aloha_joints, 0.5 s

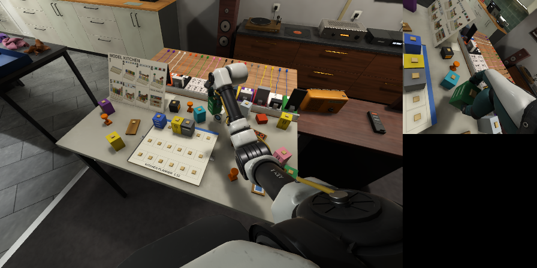R joints 39 17 78 18 -80 -4, 614 -353 174, 0 0 -100, 100 1 0, 47, tips 15 16 124, 24 78 125, 6 78 125, -10 43 55, -22 42 50. Torso joints 443. Base. Head -24 50. Camera 63 -34 695, 58 -26 -77, -41 -91 0
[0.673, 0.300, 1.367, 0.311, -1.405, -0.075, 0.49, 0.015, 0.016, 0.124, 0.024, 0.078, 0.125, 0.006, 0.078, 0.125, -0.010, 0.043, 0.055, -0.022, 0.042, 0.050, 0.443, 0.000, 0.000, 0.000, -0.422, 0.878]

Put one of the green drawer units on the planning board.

[0.571, 0.362, 1.550, 0.609, -1.526, -0.367, 0.33, 0.017, 0.050, 0.115, 0.022, 0.061, 0.122, 0.005, 0.061, 0.120, -0.010, 0.042, 0.056, -0.022, 0.042, 0.050, 0.443, 0.000, 0.000, 0.000, -0.422, 0.878]
